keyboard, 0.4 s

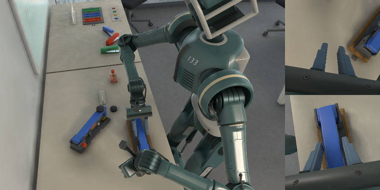R -6 964 771, 11 83 -55, -98 0 -20, 39. L -58 902 572, -39 79 47, 77 0 64, 21. Base. Camera 1860, 0 69 73, 100 0 0

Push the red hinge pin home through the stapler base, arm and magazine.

R> r16 w1
